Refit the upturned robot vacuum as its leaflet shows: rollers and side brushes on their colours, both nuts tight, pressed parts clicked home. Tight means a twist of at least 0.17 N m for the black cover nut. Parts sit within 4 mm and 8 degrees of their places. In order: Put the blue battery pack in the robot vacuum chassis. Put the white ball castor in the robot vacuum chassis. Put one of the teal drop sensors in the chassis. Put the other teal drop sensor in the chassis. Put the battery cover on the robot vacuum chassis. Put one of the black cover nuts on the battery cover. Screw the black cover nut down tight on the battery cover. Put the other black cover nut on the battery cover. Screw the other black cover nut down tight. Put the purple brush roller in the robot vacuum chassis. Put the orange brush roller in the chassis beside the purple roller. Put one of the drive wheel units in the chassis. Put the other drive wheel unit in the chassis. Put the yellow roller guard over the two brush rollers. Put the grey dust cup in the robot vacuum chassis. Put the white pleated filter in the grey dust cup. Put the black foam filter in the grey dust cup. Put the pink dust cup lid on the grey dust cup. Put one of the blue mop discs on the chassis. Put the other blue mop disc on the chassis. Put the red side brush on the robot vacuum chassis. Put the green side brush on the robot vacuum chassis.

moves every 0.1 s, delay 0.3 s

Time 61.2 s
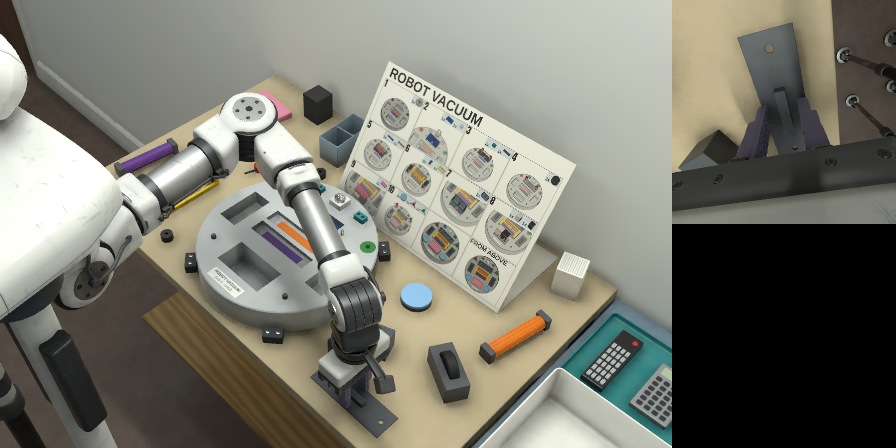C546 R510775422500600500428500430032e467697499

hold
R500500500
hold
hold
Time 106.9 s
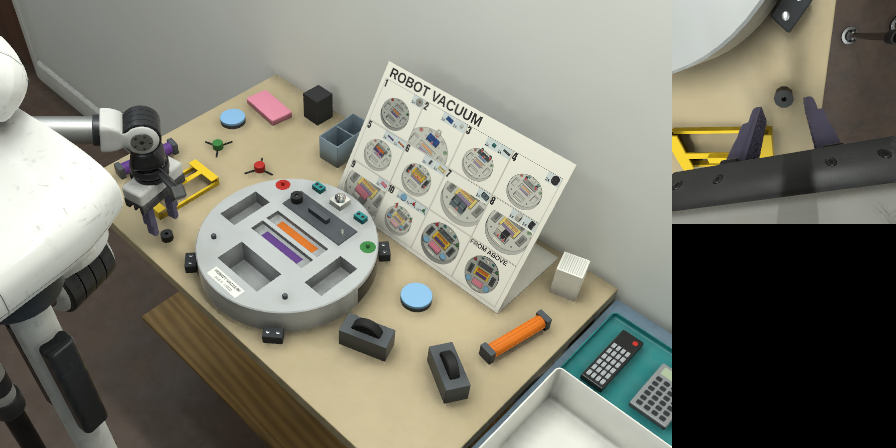C546 R419767510500600500445500416044e334694483

R501507500
R502514500500501501500
R502516500
R501513501500500500468
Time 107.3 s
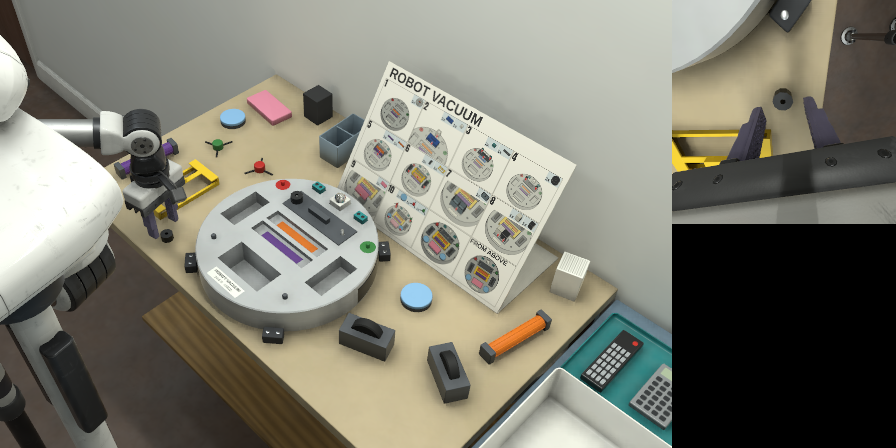C546 R419768510500600500445500416044e334694483

R500507500
hold
hold
hold
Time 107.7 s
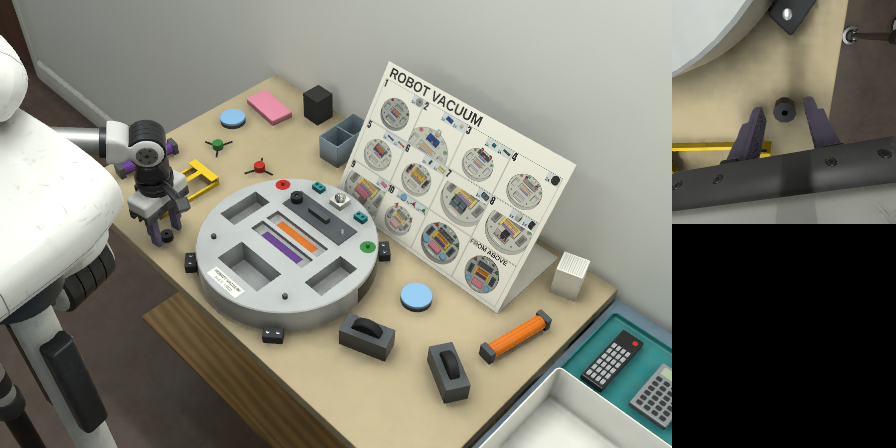C546 R419775511500600500445500417044e335697485

hold
R500498500
R500488500
R502475500500499500500
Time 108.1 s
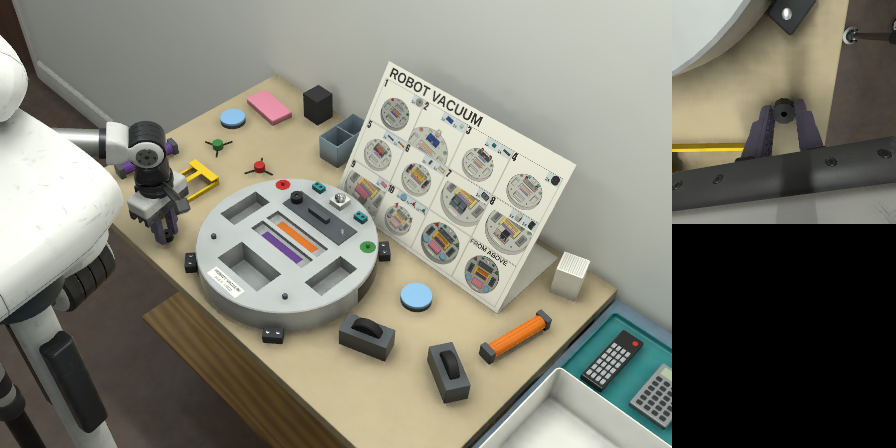C546 R419775510500600500445500417024e335697485

R509464499500495500500
R518459497500490500500
R531464496500483500500
R541474494500477500500
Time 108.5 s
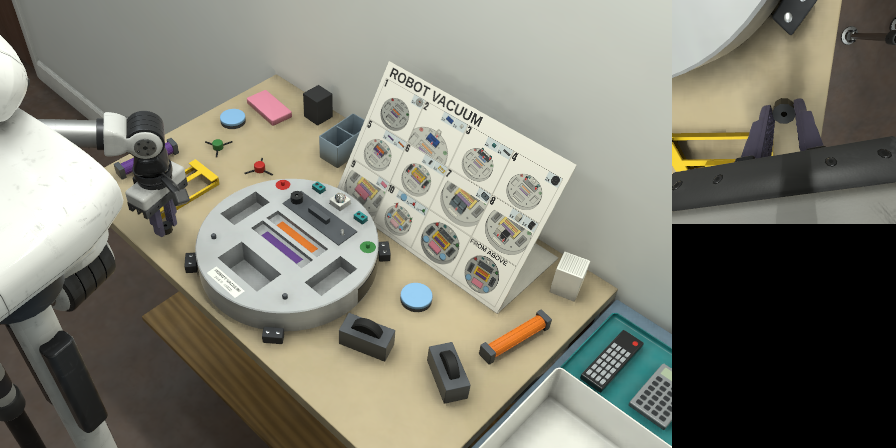C546 R420767510500600500446500416024e335694485

R547483493500474500500
R548490493500474499500
R548494493500473499500
R548497494500473499500
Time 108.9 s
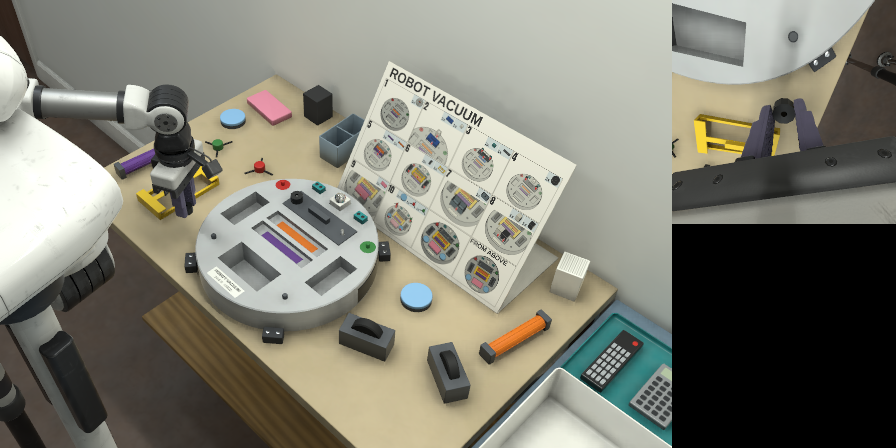C546 R434753509499600500472500404024e344685493

R548498494500473499500
R548498493500473499500
R547498493501473500500
R548498493501473500500
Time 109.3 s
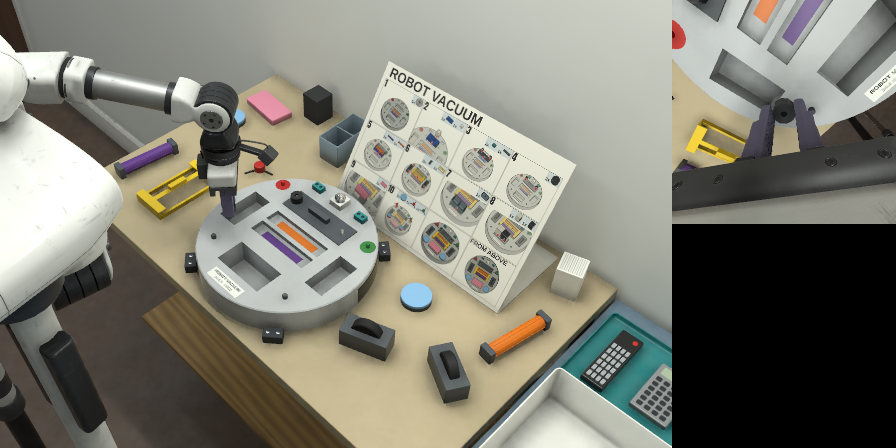C546 R455751506499600500511500401024e364679507

R548498493500473499500
R548498493500473499500e547508511
R547498493500473499500e545517511
R546500493500474499500e545511506
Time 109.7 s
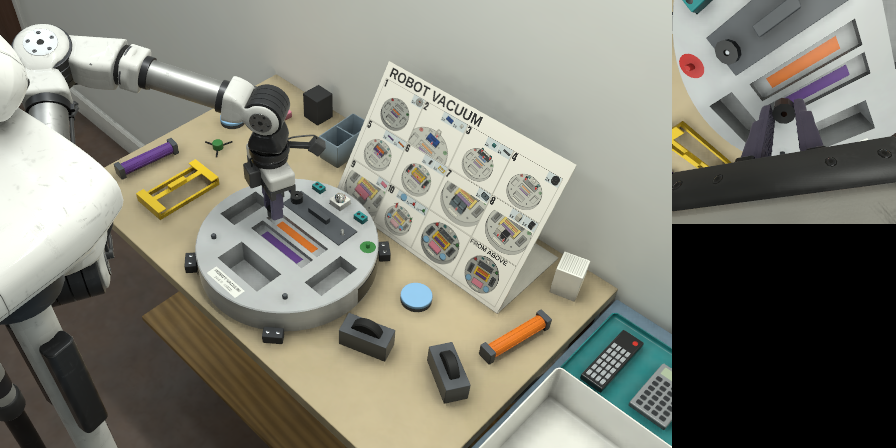C546 R476750503499600500550500413024e386675514

R542502494500476499500
R536505495501479499500
R524509497501486499500
R512512499500493500500
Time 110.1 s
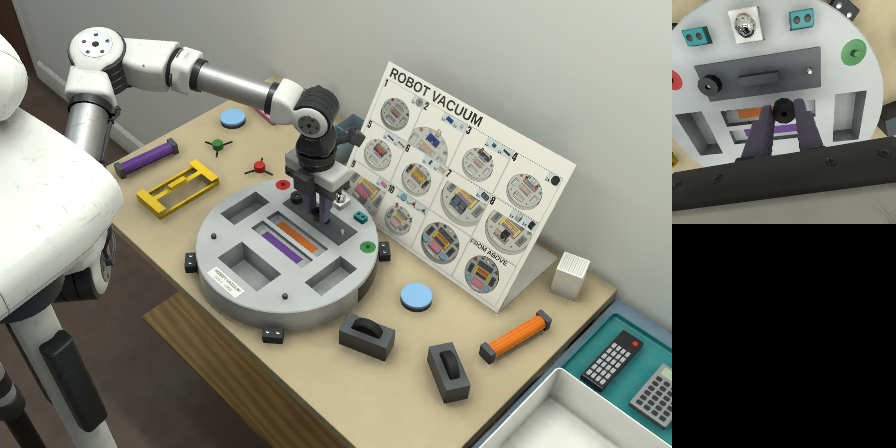C546 R496750501499600499579500439024e406679519

R504509500
hold
hold
hold
